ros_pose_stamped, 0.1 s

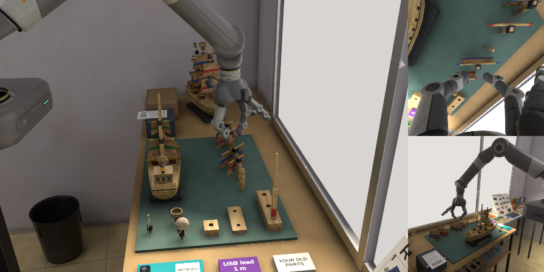R 639 292 143, 4 4 -100, 74 67 6, 30, tips 0 -28 175, 30 125 157, 0 25 178, -30 125 157. Base. Camera 598 -830 668, -4 90 -43, 100 3 -3
pose: {position: {x: 0.6393, y: 0.2916, z: 0.1434}, orientation: {x: 0.406, y: 0.913, z: 0.025, w: 0.012}}
gripper: {position: 0.0299}
thumb: {thumb_x: 0.0000, thumb_y: -0.0278, thumb_z: 0.1754}
index: {index_x: 0.0303, index_y: 0.1247, index_z: 0.1568}
middle: {middle_x: 0.0000, middle_y: 0.0254, middle_z: 0.1781}
ring: {ring_x: -0.0303, ring_y: 0.1245, ring_z: 0.1569}
base: {forward: 0.0000, left: 0.0000, turn_left: 0.000}

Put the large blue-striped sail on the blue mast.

pose: {position: {x: 0.6489, y: 0.2951, z: 0.1222}, orientation: {x: 0.374, y: 0.927, z: 0.030, w: 0.015}}
gripper: {position: 0.0301}
thumb: {thumb_x: 0.0000, thumb_y: -0.0280, thumb_z: 0.1754}
index: {index_x: 0.0303, index_y: 0.1248, index_z: 0.1567}
middle: {middle_x: 0.0000, middle_y: 0.0255, middle_z: 0.1781}
ring: {ring_x: -0.0303, ring_y: 0.1248, ring_z: 0.1567}
